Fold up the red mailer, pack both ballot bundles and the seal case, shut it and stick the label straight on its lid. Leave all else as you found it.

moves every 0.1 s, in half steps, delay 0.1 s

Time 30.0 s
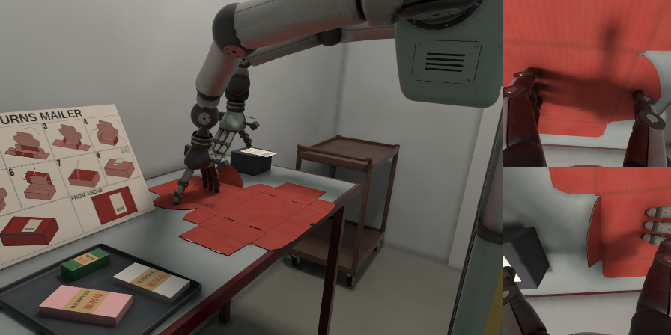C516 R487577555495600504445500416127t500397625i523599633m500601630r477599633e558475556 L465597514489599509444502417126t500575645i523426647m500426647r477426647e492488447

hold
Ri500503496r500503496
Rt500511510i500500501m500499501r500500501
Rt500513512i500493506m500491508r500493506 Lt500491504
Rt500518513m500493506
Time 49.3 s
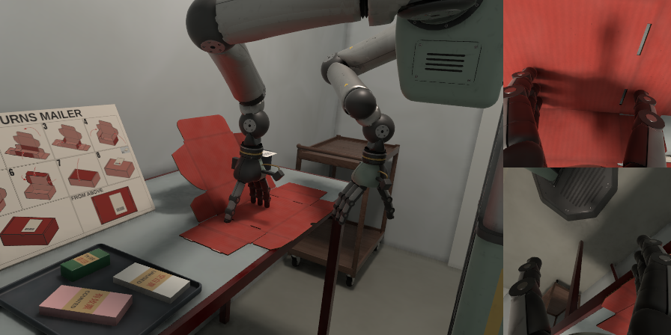C516 R582595486500600501402500480127t500424645i523574646m500574646r477574646e567504554 L502598490496600503444501417126t500577645i523425646m500426646r477426647e483487429

hold
R499502498
Lt500494502i500504502
hold
R500502500 Lm500501500
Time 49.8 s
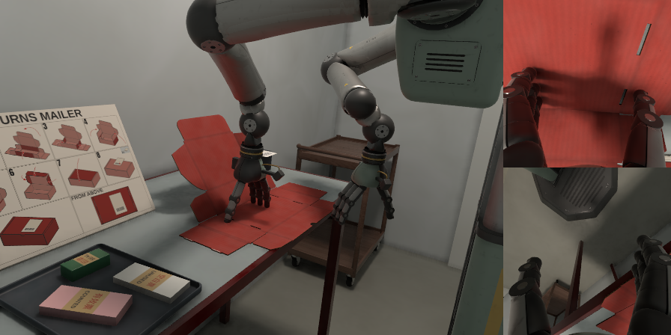C516 R581595485500600500402500480127t500424645i523574646m500574646r477574646e567504554 L502598490496600503444500417126t500577645i523425646m500426646r477426647e483487430

Lt500493503i500505502m500501501
R500506500 L501520497
R500518500 L501526497m500502501
R496530502 L501530497i500506502
R486536508
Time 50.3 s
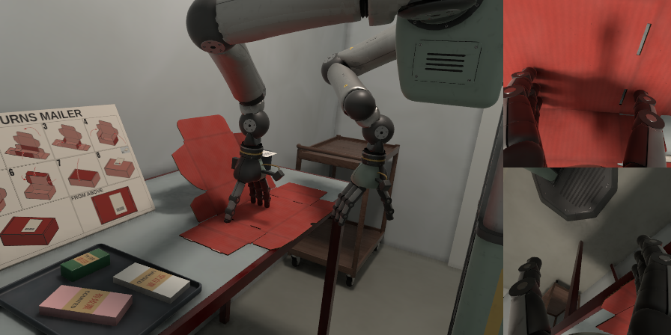C516 R581596485500600501402500480127t500424645i523574646m500574646r477574646e567505554 L502598490496600503444501417126t500577644i523425646m500426647r477426647e483487430

R478532516497502499500 L500530496t500492503
R475518517 Lt500491503i500506503
R480506513
R488496507 Lt500491504
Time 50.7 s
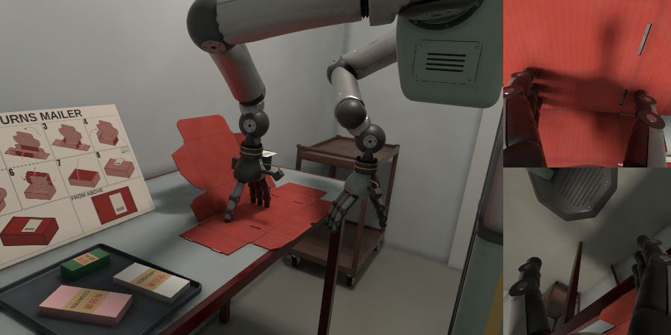C516 R577602488500600500402500481127t500424645i523574646m500574646r477574646e572506558 L502598490497600503444501417126t500577644i523425646m500426647r477426647e483487430

R493490505 Lt500490504
R495482504
R495476504r500505498 Lt500490504i500507503
R494470502r500506498
